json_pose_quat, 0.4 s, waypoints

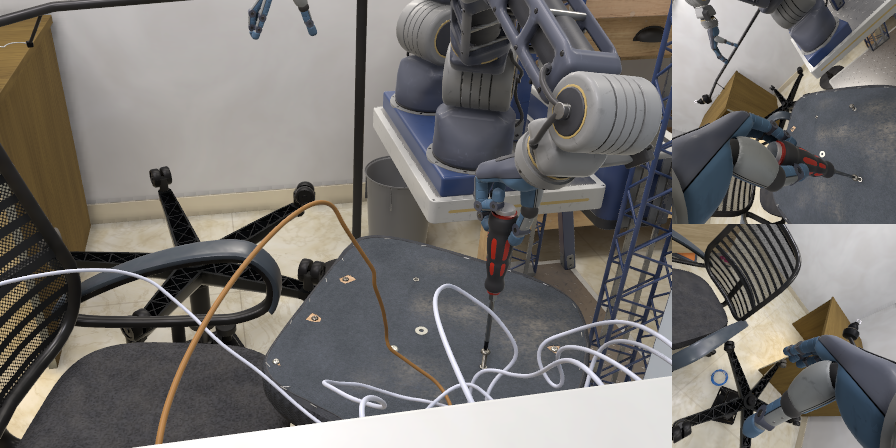R 521 8 951, 0 0 -100, 100 0 0, 81, tips 13 -10 103, 18 89 104, 3 90 105, -11 90 102. L 335 579 873, 2 -5 -100, -30 95 -5, 21, tips 14 -20 104, 19 -53 105, 5 -54 105, -8 -36 47. Camera 651 1224 1289, -16 -84 -51, -98 18 1
{"right": {"position": [0.521, 0.008, 0.951], "rotation": [0.000, -0.707, -0.707, 0.001], "gripper": 0.081, "thumb": [0.013, -0.010, 0.103], "index": [0.018, 0.089, 0.104], "middle": [0.003, 0.090, 0.105], "ring": [-0.011, 0.090, 0.102]}, "left": {"position": [0.335, 0.579, 0.873], "rotation": [0.007, -0.151, 0.988, -0.024], "gripper": 0.021, "thumb": [0.014, -0.020, 0.104], "index": [0.019, -0.053, 0.105], "middle": [0.005, -0.054, 0.105], "ring": [-0.008, -0.036, 0.047]}}

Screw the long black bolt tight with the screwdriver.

{"right": {"position": [0.521, 0.007, 0.951], "rotation": [0.000, -0.707, -0.707, 0.000]}, "left": {"position": [0.336, 0.580, 0.872], "rotation": [0.008, -0.154, 0.988, -0.025], "gripper": 0.007, "thumb": [0.013, -0.042, 0.098], "index": [0.018, -0.046, 0.103], "middle": [0.005, -0.040, 0.098]}}
